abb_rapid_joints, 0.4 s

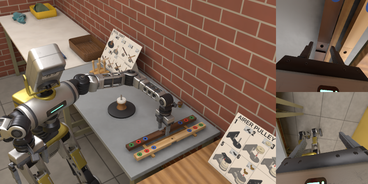R joints -9 122 34 115 -51 95 -140, 322 -297 284, 0 0 -100, 0 -100 0, 110. L joints 72 66 -73 83 83 -90 85, 466 423 36, -1 0 -100, 93 -37 -1, 58. Torso joints 356. Base. Camera 1026 -633 1093, -48 68 -56, 81 58 1
T_ROB_R: MoveAbsJ [-8.6,122.5,34.5,115.3,-50.9,95.1,-140.4], vmax, fine, tool0;
T_ROB_R: g_MoveTo 110.0;
T_ROB_L: MoveAbsJ [71.7,65.5,-73.2,82.9,82.7,-89.6,84.6], vmax, fine, tool0;
T_ROB_L: g_MoveTo 57.7;
Set_torso [356.4];
Set_base [0.0,0.0,0.0];

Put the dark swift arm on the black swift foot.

T_ROB_L: MoveAbsJ [70.3,65.5,-73.4,83.0,82.0,-87.7,85.1], vmax, fine, tool0;
Set_base [-0.1,0.0,0.0];
